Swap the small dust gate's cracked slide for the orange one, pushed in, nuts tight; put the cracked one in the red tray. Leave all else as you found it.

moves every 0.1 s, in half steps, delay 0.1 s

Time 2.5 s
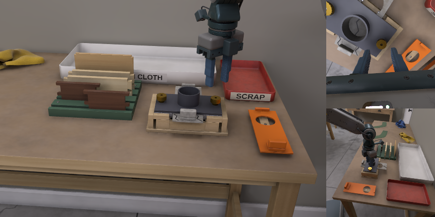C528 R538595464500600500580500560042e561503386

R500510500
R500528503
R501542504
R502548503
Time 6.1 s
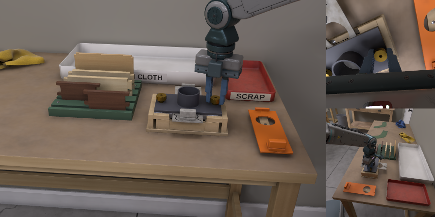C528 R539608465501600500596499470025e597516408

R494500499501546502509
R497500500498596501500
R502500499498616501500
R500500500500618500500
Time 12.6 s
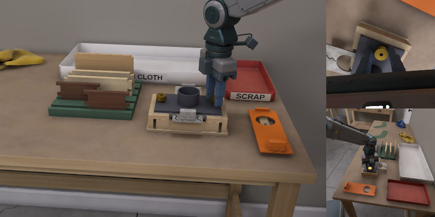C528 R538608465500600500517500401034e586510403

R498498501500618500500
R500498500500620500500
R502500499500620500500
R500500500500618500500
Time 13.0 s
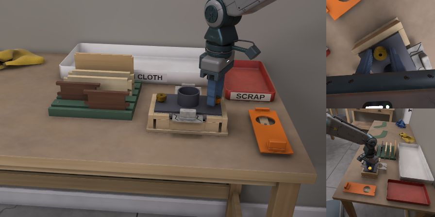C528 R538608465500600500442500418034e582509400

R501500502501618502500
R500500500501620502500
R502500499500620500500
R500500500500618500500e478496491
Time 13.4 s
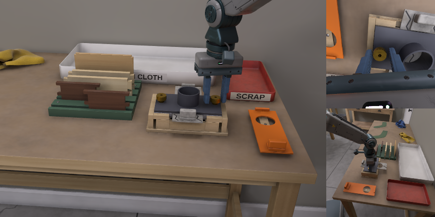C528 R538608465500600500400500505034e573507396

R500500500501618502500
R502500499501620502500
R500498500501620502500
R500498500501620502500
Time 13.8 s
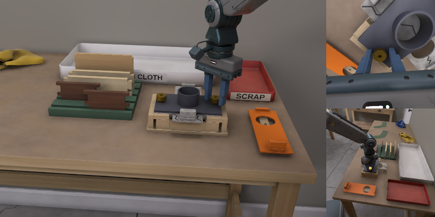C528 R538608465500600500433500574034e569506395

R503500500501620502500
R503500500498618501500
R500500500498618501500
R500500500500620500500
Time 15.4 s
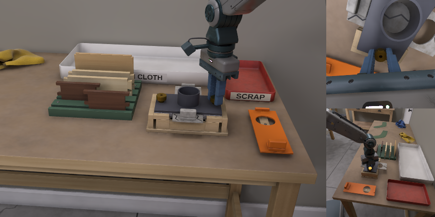C528 R538608464500600500447500585023e568506394

R498500501499380498500
R497500502500380497500
R497500502502380499500
R497500502500380500500e532508516
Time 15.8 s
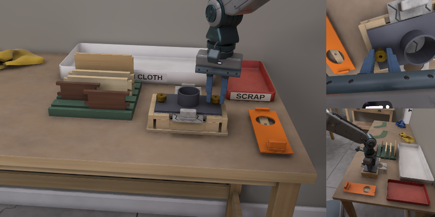C528 R538608464500600500400500500023e575507397

R495500504500380500500
R495500504500380500500
R494500502500380500500
R494500502502382499500
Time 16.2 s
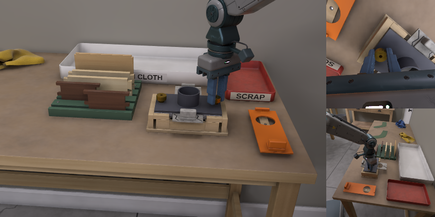C528 R539608464500600499438499422023e582509400

R494500502502382499500
R493500500500380500500e534516519
R493500500500380500500
R493500500500380500500
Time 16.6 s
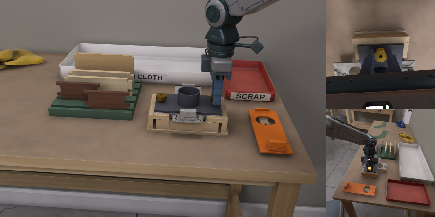C528 R539608465501600499510499401023e587511403

R493500500500380500500
R492500499500380500500
R492500499500388500500
R492500499500428500500
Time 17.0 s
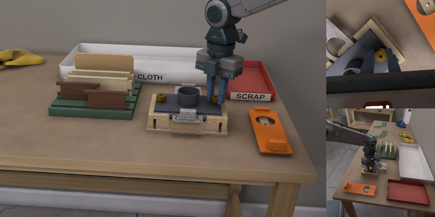C528 R539608465501600500584499446023e594514407

R493500498500482500511
R493502498498546501500
R496502498498594501500e477486489
R500500500500616500500
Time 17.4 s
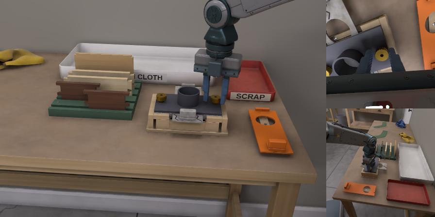C528 R538608465500600500592499461034e595515407

R503500500500620500500
R501500502500620500500
R503500500500620500500
R503498500501620502500
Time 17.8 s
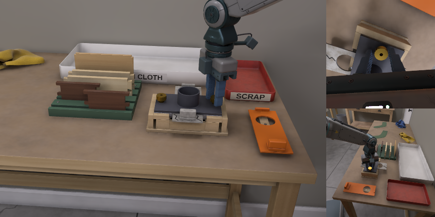C528 R538608465500600499528499404034e588511404

R500498500501620502500e475490486
R500500500500618500500
R500502500498618501500
R499500498498620501500
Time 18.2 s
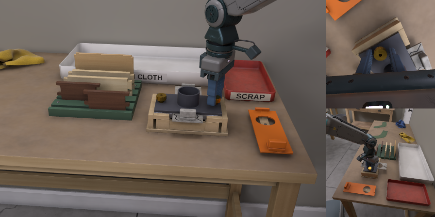C528 R538608465500600500434500425034e580508400

R500498500500620500500
R500498500500618500500
R500500500500618500500
R503500500501620502500
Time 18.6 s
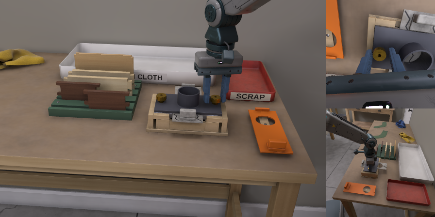C528 R538608465500600500400500494034e575507397

R501500502501620502500
R500500500500618500500
R500500500500618500500e478500491
R502500499501620502500
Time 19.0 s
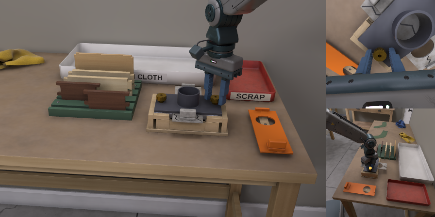C528 R538608465500600500433500574034e569507394

R502498499501620502500
R500500500500620500500
R500500500500620500500
R503500500501618502500
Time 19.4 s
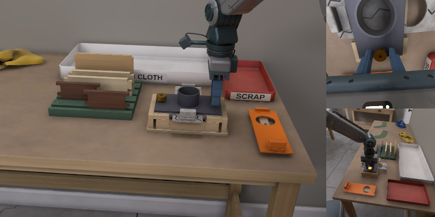C528 R538608465500600500517500599034e563507392

R500500500501610502500
R500500500500570500500
hold
hold
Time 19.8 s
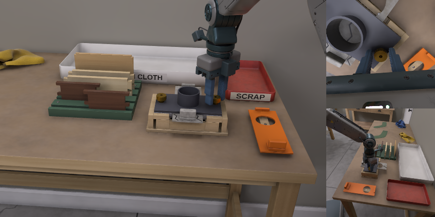C528 R538608465500600500579500562034e558507390

R500500500500500500500
hold
hold
R500500500500450500480
R500500500500400500500
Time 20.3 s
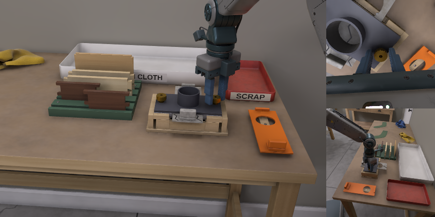C528 R538608465500600500580500560034e558507390

R500500500500382500500
R500500500499380498500e535496514
R501500502499380498500
R501500502500380500500
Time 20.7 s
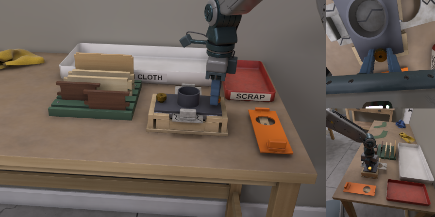C528 R538608464500600500511500599024e564506392

R500500500500380500500
R498500501500380500500
R498500501500382500500
R498500501500382500500
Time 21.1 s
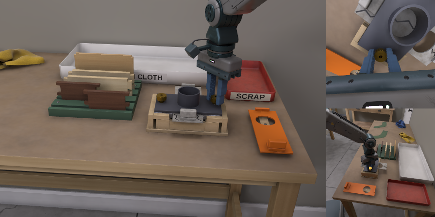C528 R538608464500600500429500571024e570506395

R497500502500380500500
R497500502500380500500
R497500502500380500500
R497500502500380500500
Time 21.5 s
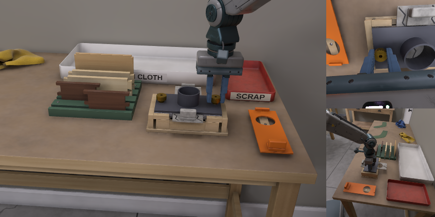C528 R538608464500600499401500489023e576507397

R496500501502380499500e532510516
R496500501502380499500
R494500502500380500500
R494500502500380500500
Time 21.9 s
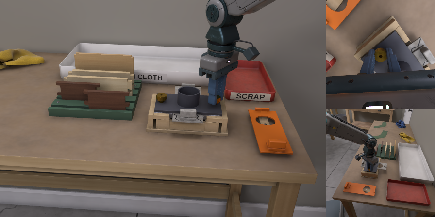C528 R539608465500600499447500415023e583509400

R493500500502380499500
R493500500502380499500
R493500500500380500500
R493500500500380500500
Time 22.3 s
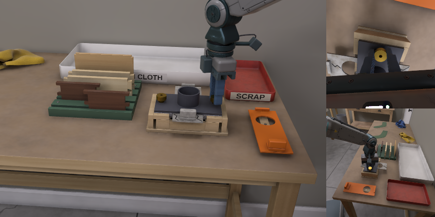C528 R539608465501600500533500406023e589511404

R493500500500380500500e537522523
R493500500500390500500
R493500500500430500500
R493500498500482500511
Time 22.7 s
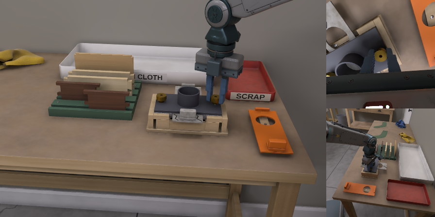C528 R539608465501600500595499470023e597516408

R493500498500546500500
R496502498498596501500
R500500500500616503500
R503500500500620500500
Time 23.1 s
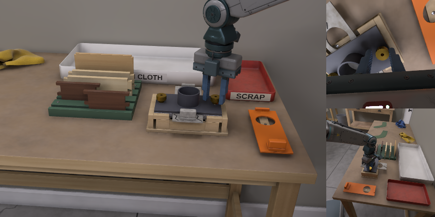C528 R538608465500600500582500443034e594514407

R503500500500620500500
R501500502500620500500
R503500500500620500500e473490487
R500500500498618501500
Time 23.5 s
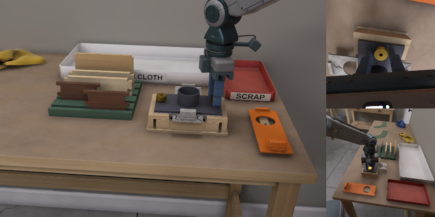C528 R538608465500600500506500400034e586510402

R500500500498618501500
R499498498500620500500
R499500498500620500500
R500500500501618502500
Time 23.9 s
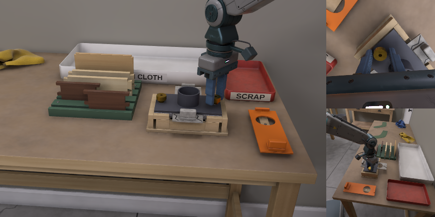C528 R538608465500600499418500442034e578508399

R501500502501618502500
R500500500500620500500
R500500500500620500500
R500498500500618500500e479498488
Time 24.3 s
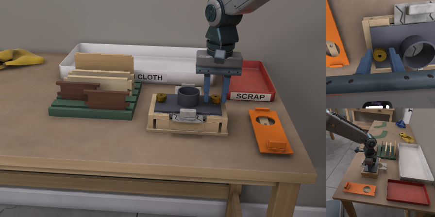C528 R538608465500600500401500517034e573507396

R502498499501618502500
R503500500501620502500
R500500500501620502500
R500500500500620500500
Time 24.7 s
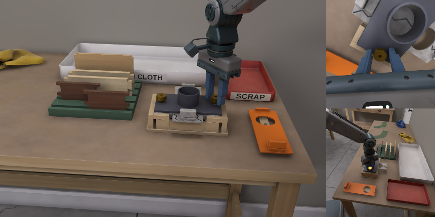C528 R538608465500600500451499587034e568506394

R502500499498618501500
R500500500501618502500
R501500502501620502500
R500500500500612500500
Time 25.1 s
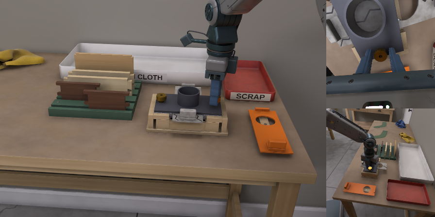C528 R538608465500600500538500593034e562507391

R500500500500570500500
R500500500500516500480
R503500500500454500500e519496506
R500500500500404500500
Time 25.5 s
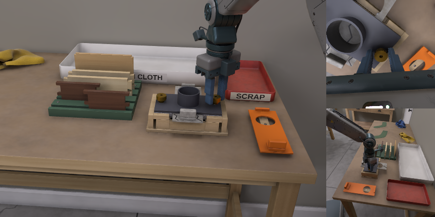C528 R538608465500600500576500565023e559507390

R500500500500384500500
R500500500502380499500
R501500502502380499500
R500500503499380498500
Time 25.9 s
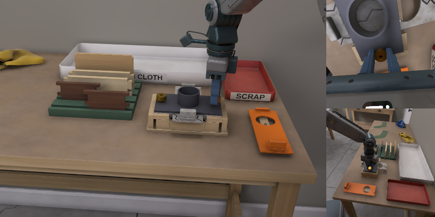C528 R538608464500600500511500599023e564506392

R500500503500380497500
R498500501502380499500
R498500501500380500500
R498500501500380500500
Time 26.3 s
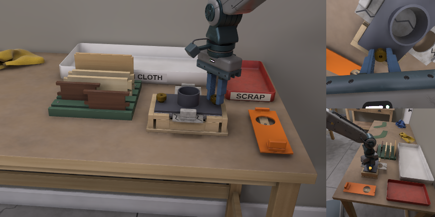C528 R538608464500600500429500571023e569506394

R497500502502380499500e532504516
R497500502502380499500
R497500502500380500500
R495500504500382500500
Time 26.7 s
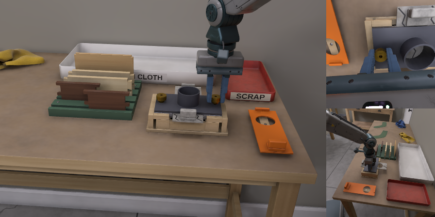C528 R538607464500600500401500489023e576507397

R495500504502380499500
R494500502502380499500
R494500502502380499500
R494500502500380500500
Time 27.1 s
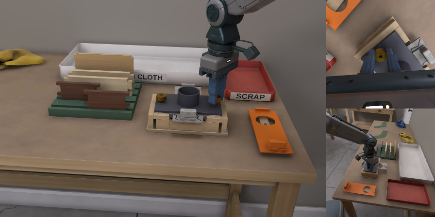C528 R539607464500600499446499416023e582508400

R493502500500380500500
R493500500501380502500e536516518
R493500500501380502500
R493500500500380500500
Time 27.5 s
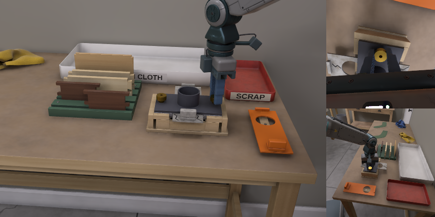C528 R539607465501600500543499410023e591512405

R492500499500380500500
R492498499500380500500
R493496498500380503500
R493494498500388503500e537526520
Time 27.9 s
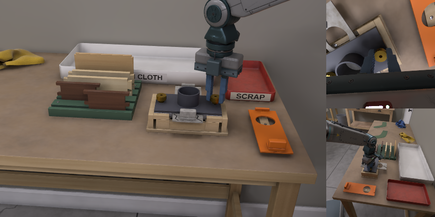C528 R539607465501600500597499477023e597516408

R493496498500430500500
R494498499500476500500
hold
R494498499500500503500
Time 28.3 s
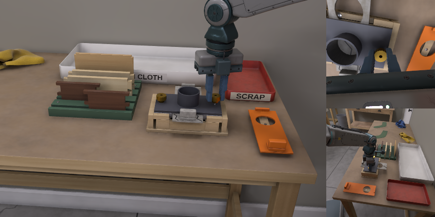C528 R539607465501600501598499520023e600519410

hold
hold
R494486499
R493472498500504500500
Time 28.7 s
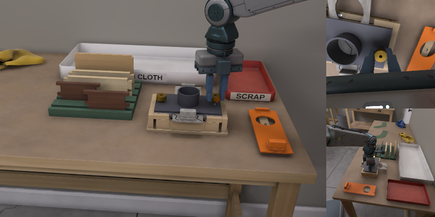C528 R539606465501600500598499520023e600519410

R495468496501522502500
R498474494500546500500
R500480480498574501500
R499484466498596501500
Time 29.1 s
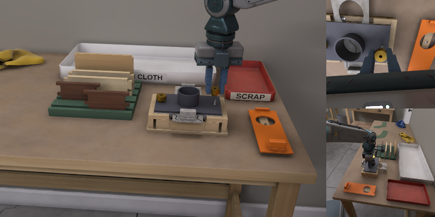C528 R538601464500600501600500503023e599515407

R500490450500608500500
R500496443500610500500
R498498437498612501500
R498498437498612501500e476462443
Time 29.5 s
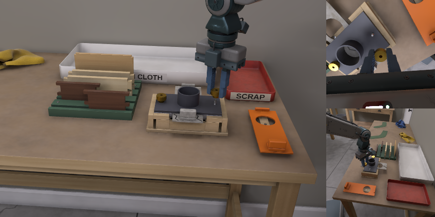C528 R537599454500600500574500433023e593505396

R499498438498612501500
R499502441498612501500
R498510444500612500500
R498526450500612500500
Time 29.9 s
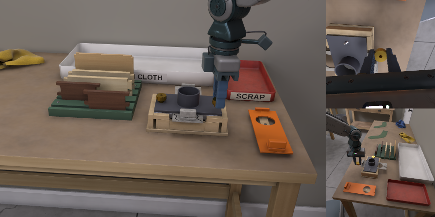C528 R537599439500600500488500401023e586496380

R499562468498606501500
R500590487498594501500
R500588497498574501500
R499566498500552500500
